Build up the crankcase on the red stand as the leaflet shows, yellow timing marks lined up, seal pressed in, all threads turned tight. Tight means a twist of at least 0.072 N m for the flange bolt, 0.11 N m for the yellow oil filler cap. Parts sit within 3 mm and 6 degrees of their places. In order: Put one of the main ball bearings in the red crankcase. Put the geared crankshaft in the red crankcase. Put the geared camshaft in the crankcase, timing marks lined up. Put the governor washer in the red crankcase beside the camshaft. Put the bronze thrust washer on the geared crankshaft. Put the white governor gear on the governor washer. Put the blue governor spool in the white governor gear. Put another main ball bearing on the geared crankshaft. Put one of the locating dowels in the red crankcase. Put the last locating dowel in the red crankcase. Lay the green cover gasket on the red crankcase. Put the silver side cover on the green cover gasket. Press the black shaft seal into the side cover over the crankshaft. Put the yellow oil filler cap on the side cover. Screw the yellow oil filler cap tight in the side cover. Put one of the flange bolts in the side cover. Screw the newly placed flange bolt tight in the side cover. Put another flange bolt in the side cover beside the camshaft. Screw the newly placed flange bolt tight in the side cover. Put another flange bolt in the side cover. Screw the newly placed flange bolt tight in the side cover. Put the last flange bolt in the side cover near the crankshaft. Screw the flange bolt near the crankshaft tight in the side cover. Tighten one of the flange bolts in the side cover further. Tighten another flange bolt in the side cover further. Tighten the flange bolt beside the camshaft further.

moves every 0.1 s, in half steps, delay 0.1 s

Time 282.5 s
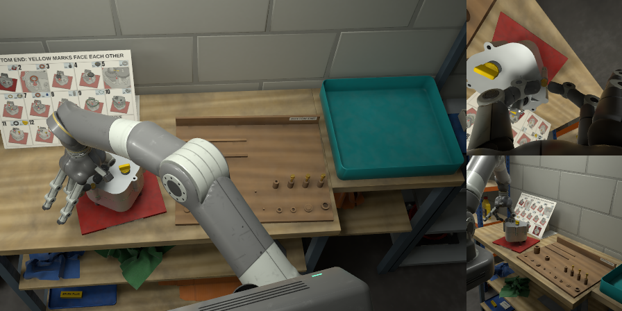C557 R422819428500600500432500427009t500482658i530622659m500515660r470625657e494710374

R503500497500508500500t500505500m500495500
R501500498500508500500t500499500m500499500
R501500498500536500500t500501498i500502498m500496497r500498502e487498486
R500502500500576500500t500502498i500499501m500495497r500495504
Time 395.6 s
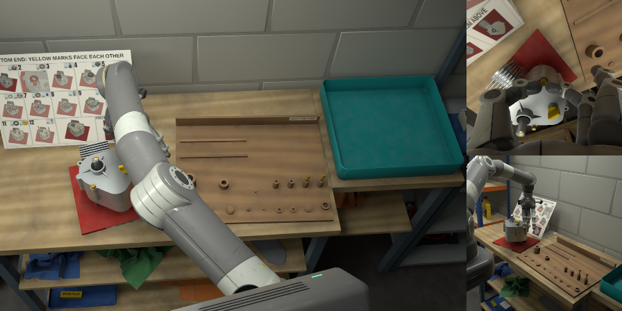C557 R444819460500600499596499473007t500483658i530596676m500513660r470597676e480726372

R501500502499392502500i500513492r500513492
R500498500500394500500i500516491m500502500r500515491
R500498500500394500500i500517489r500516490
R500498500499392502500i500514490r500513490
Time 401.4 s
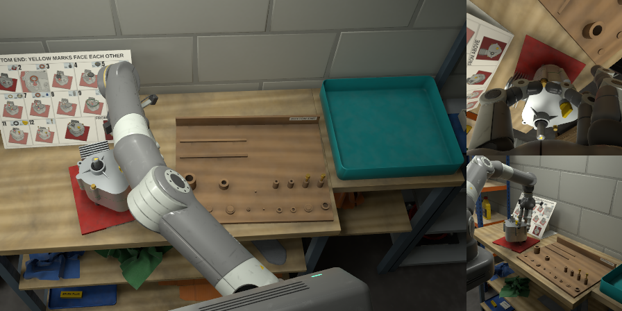C557 R444819461499600500563500422004t500485658i530595676m500512660r470595676e478728370

hold
R499502498500492500500t500503499m500495498
R499500498500480500500t500501500m500499500
R501500498500444500500t500499500m500501500
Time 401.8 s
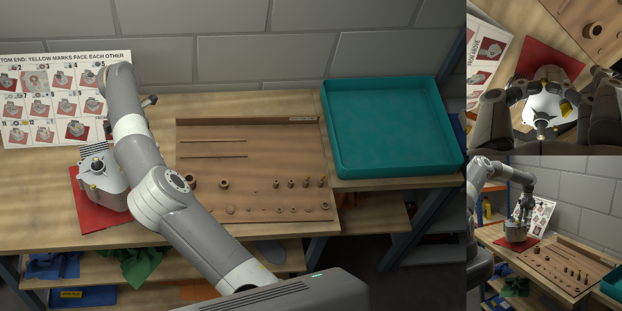C557 R444819460500600500568500426004t500485658i530595677m500512660r470595676e478728370

R500500500500408500500t500497500m500503500e512490509
R500500500500394500500t500496500m500504500
R500500500500392500500t500498500i500507496r500507497
R502498501500392500500t500499500i500517491m500502500r500517491
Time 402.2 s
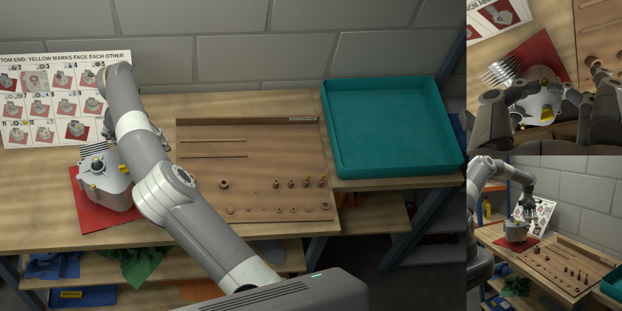C557 R444819460500600500600500494011t500482658i530596676m500515660r470597676e481725372

R501498502500394500500i500522486r500522486
R499500502499394502500m500501500r500518487
R500500500499392502500i500513490r500512491
R500500500500392500500r500507494
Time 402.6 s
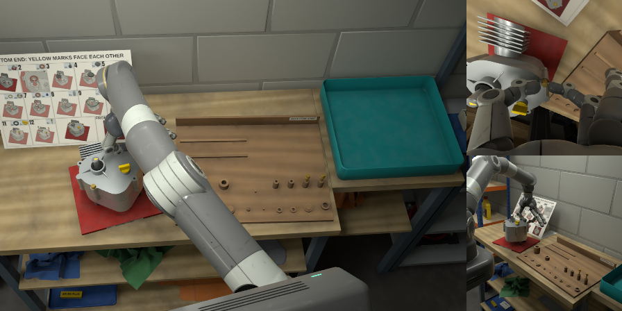C557 R444819461500600500571500570012t500481658i530619662m500516660r470620661e486722376

R500498500500394500500i500506495r500504497
R500498500499394502500
R500500500499394502500r500504496
R500500500500394500500r500503497
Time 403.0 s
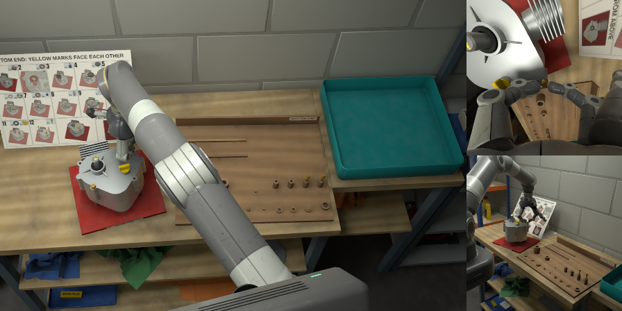C557 R444819461500600500497500600012t500481658i530624657m500517660r470622659e491720379

R500500500500396500500r500503497
R500500500500398500500r500504496
R500500500500398500500
R500500500500398500500
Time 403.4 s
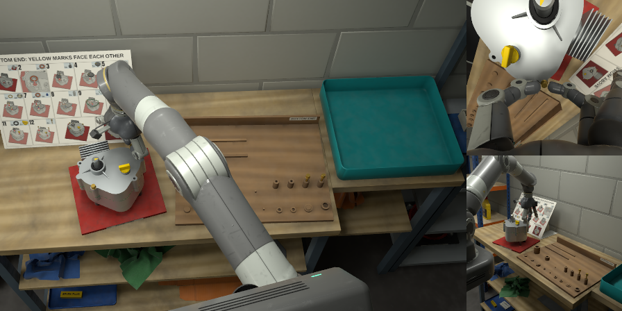C557 R444819460500600500425500567012t500481658i530625657m500517660r470622659e496719382

R500500500500400500500
R501500498500400500500r500503497
R501500498500398500500e512500509
R500500500500426500500
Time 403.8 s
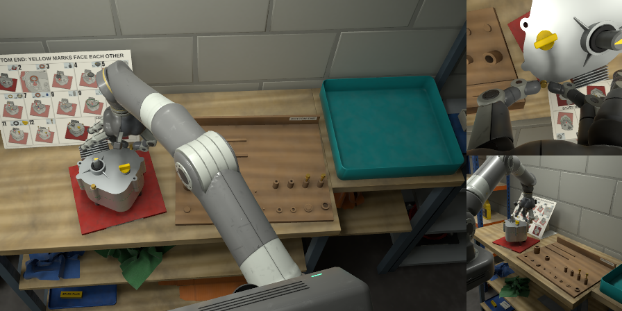C557 R444819460500600500400500494012t500481658i530625657m500517660r470621660e500719385

R500500500500470500500
R500500500500494500500r500505496
hold
Rr500503497
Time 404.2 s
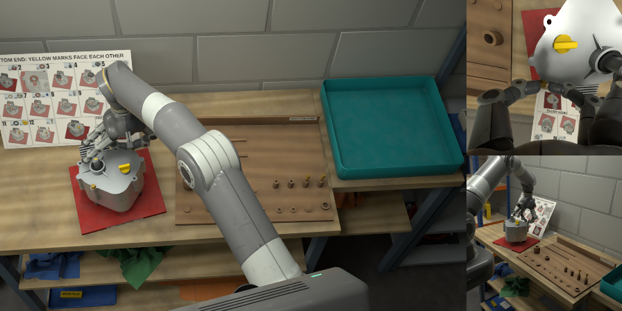C557 R444819460500600500402500480012t500481658i530625657m500517660r470624657e500719385

R502500501498528499500
R502500501498570499500
R500500500500596500500
R500500500500602500500
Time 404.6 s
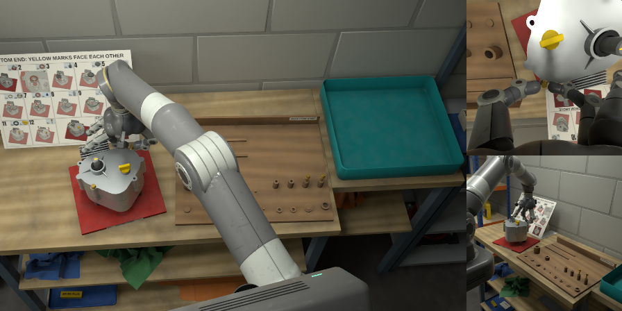C557 R444820460500600499403500525012t500481658i530625657m500517660r470625657e498719384

R500498500500576500500
R500498500500532500500
hold
hold
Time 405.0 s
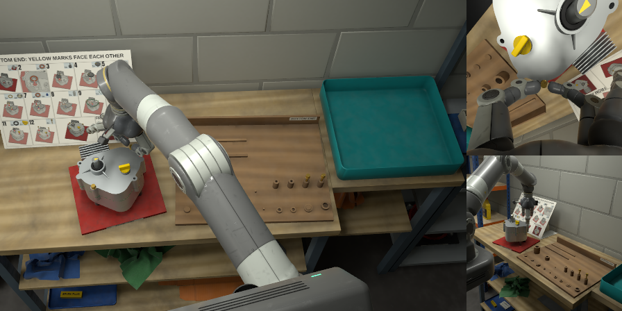C557 R444819460500600499417500556012t500481658i530625657m500517660r470625656e496719383

Rt500501500m500499500
Rt500505500m500495500
hold
Rt500504500m500495500
Rt500504500m500500499
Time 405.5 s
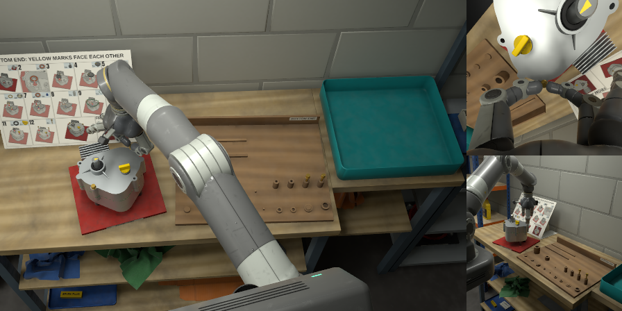C557 R444819460500600499417500556005t500485658i530625657m500513660r470625656e496719383

Rt500500499i500499501m500497498r500499501
R500502500t500502498i500495505m500495497r500494505
R500502500500502500500i500493506r500493506
R500502500500508500500t500503498i500493506m500494498r500492506
R500500500500534500500t500504498i500493506m500493497r500492506
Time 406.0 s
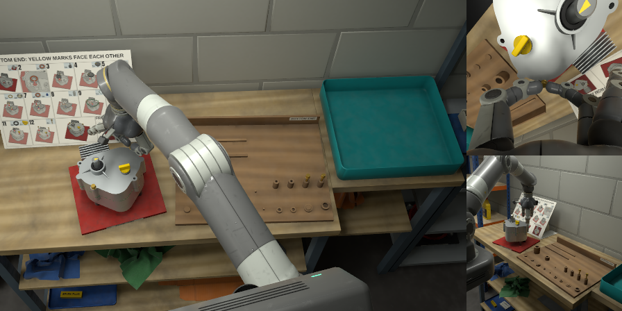C557 R444819461500600499419500558005t500485658i530618662m500513660r470618662e496719383

R502500501501574498500i500492506m500492497r500492506
R502502501501598498500t500505497i500493505m500492496r500492505
R502502499500604500500i500494504m500491496r500492505
R502502499500604500500i500494504r500492505
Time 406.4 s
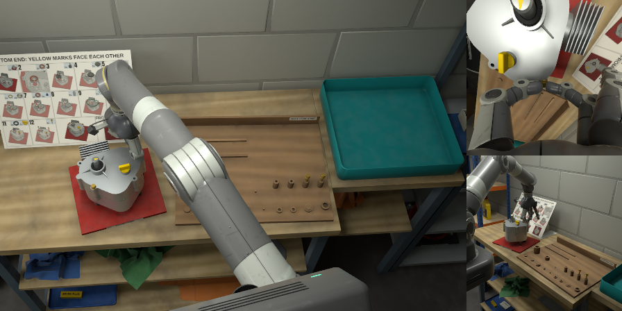C557 R444819461500600500473500596004t500485658i530610669m500512660r470608669e493720380

R502502499500604500500i500494504r500492505
R502502499500604500500i500495503r500492505e474508482
R503502497500604500500r500493504
R503502497501604498500
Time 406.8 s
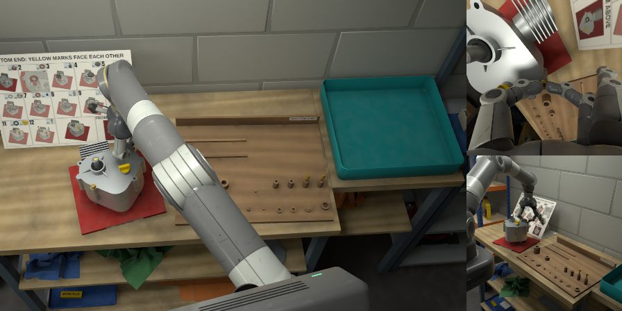C557 R444819461499600500551501586004t500485658i530604673m500512660r470599675e488721377

R503502497499604498500i500498501r500498501
R501502496498604499500
R501504496500604500500
R501504496500604500500i500498501r500499500
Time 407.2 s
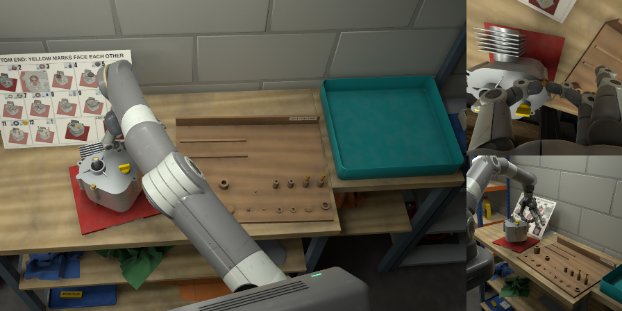C557 R444819461500600499597500523004t500485658i530602673m500512660r470597676e483724374

R501504496501604498500
R499504496501604498500
R499504496500604500500i500498501m500492496r500499500
R499504496498602499500
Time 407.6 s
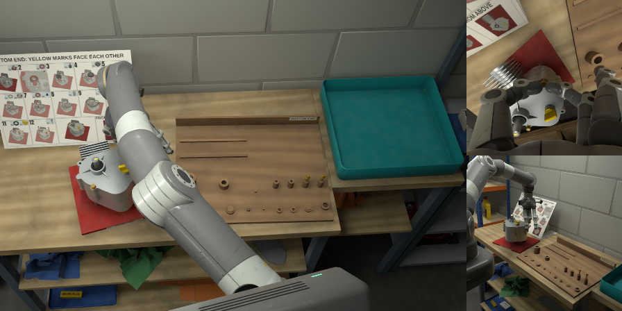C557 R445819461500600500584500445004t500485658i530600674m500512660r470596676e479727371

R499504496498568499500
R499504498500524500500
hold
hold
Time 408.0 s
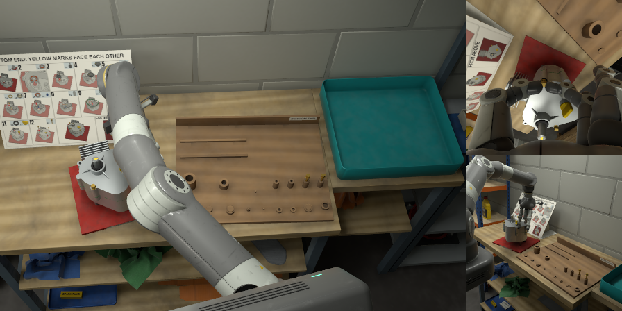C557 R445819461500600500563500422004t500485658i530600675m500512660r470595676e478729370

R499502498500494500500t500503498i500499500m500495498
R499500498500482500500t500501500i500499500m500499500
R499500498498444499500t500499500i500501500m500501500
R499500498500408500500t500497500m500503500
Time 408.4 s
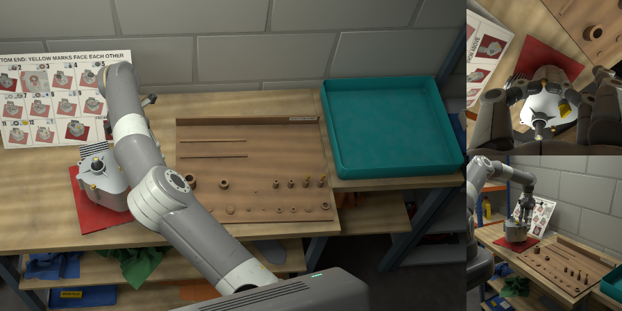C557 R444819460500600499578499437004t500484658i530599675m500512660r470595676e479728371

R500500500500394500500t500496500m500504500
R502500501500392500500t500497500
R501500502499392502500t500499500i500511493m500502500r500513493
R500500500499392502500i500516489r500517491e518488511
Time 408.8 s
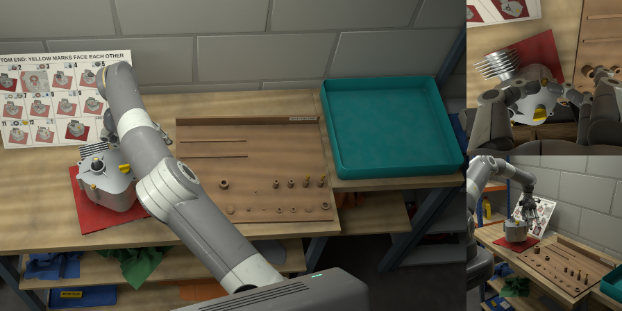C557 R444819460500600499599500514011t500481658i530602673m500516660r470598675e483724374

R500498500499392502500i500516489m500501500r500517490
R498498499500394500500i500513490r500515490
R501500502500394500500i500509492r500513490
R500500500499392502500i500506495
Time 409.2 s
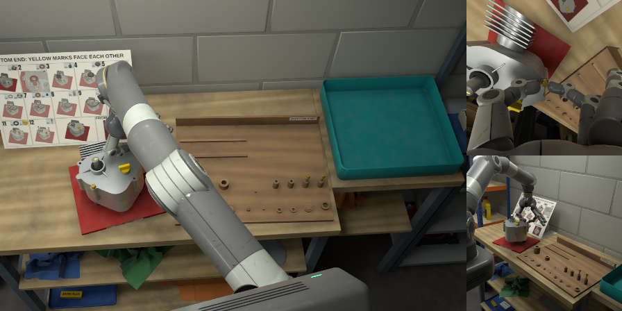C557 R444819461500600500556500583012t500481658i530620660m500516660r470619662e487722377

R500498500499394502500i500504497r500505496
R500500500500394500500
R500502500500394500500r500501499
R500500500500398500500
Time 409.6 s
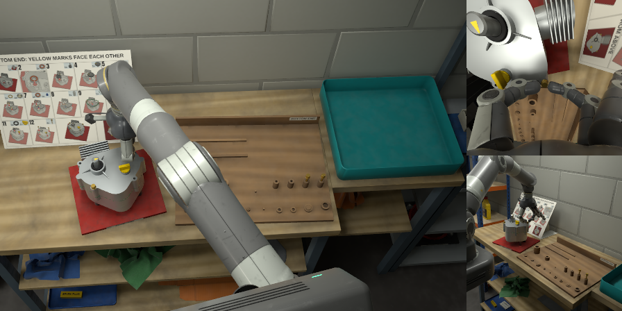C557 R444820461500600500476500597012t500481658i530625657m500517660r470624657e492720380

R502498501500400500500
R501498498500398500500r500503497
R498500499500398500500
R500500500500398500500
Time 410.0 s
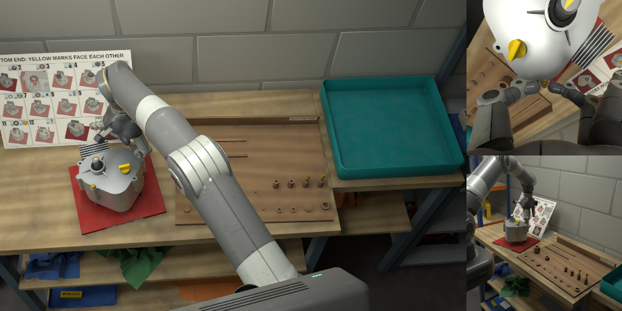C557 R444819460500600500414500551012t500481658i530624657m500517660r470622660e497719383

R500500500500398500500
R501500498499400502500
R502500499498426499500
R502500501500468500500
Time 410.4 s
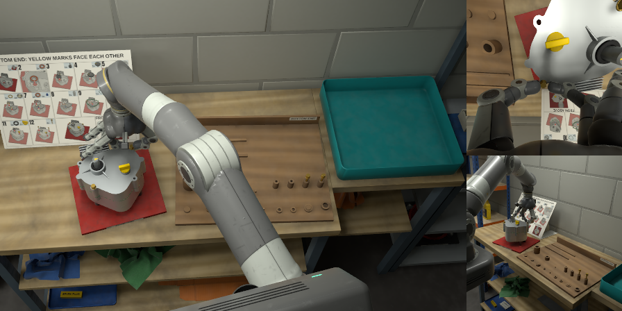C557 R444819460500600499401500483012t500481658i530624657m500517660r470622660e500719386

hold
hold
R501500498500508500500
R500502500498544499500
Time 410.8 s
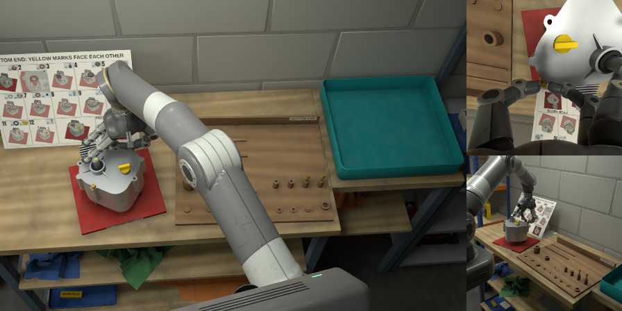C557 R444819460500600500402500482012t500481658i530624657m500517660r470622660e501719386

R500500500498582499500
R500500500501600498500e476500483
R500498500501600498500
R500500500500566500500
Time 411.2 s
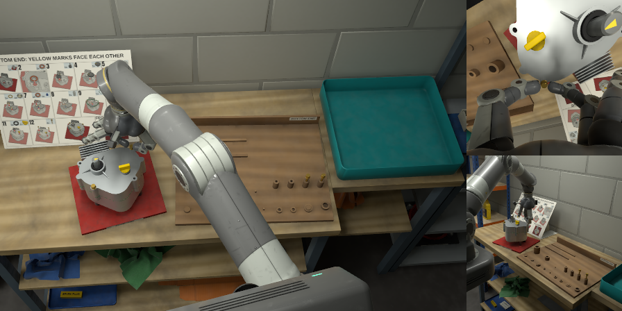C557 R444819460500600499413501550012t500481658i530624657m500517660r470622659e496719383

hold
R502500501500502500500
hold
Rt500503500m500497500r500503497
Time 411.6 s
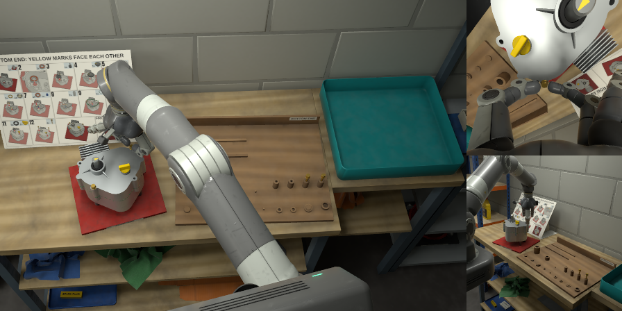C557 R444820460500600499419501559012t500481658i530624657m500517660r470622659e496719383

Rt500505500m500495500
Rt500505500m500495500
Rt500504500m500499500r500503497
Rt500500499m500498499
R500500500t500501498i500499501m500495497r500502498
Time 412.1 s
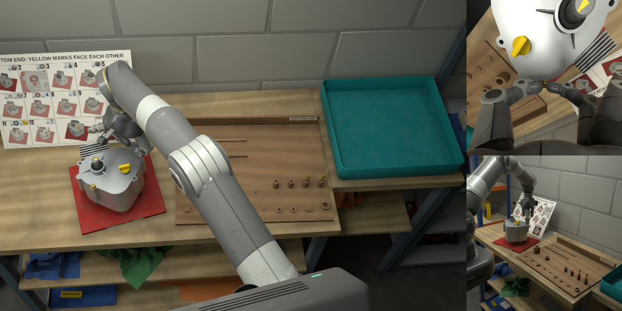C557 R444819460500600499419501558006t500485658i530624657m500514661r470621661e496719383

Ri500496504m500494497r500499500
R500500500500504500500t500502499i500494505r500498502
R500500500500512500500i500494505r500499501
R502500499500546500500i500495504r500500499
R502500499500582500500i500495504m500495498r500499500
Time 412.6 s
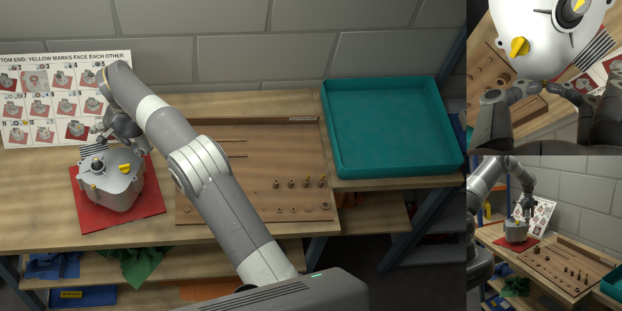C557 R444819461500600499425501566004t500485658i530618663m500513660r470617664e495719382

R502502501500600500500i500495503r500498501
R502502501500604500500t500502499r500493505
R504502499501604498500t500503498i500496503m500494497r500492505
R502502499501604498500i500492505m500493497r500492505
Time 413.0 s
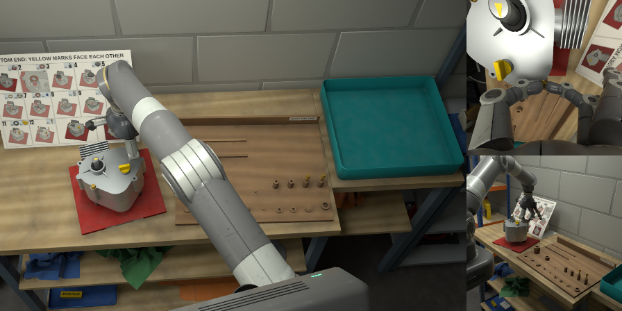C557 R444819461500600499490501600004t500485657i530612666m500513660r470612667e491720379

R503502497500604500500t500504498m500492496r500492505
R503502497500604500500i500494504m500491496r500492505
R503502497500606500500i500493504r500492504
R503502497500608500500r500494503e472512482
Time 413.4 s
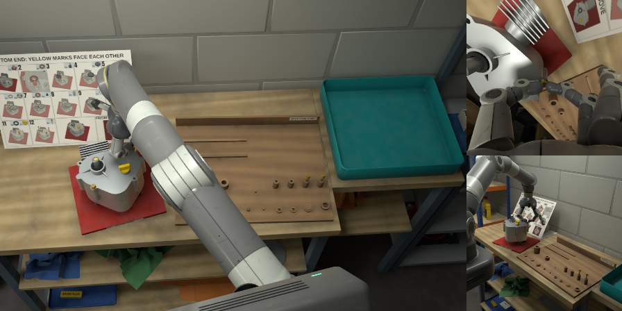C557 R444819461500600500565501576004t500486657i530605672m500513660r470602673e487722376

R501504496499608498500r500495502
R501504496499608498500i500496501
R501504496500610500500
R501504496500610500500i500496502r500498501
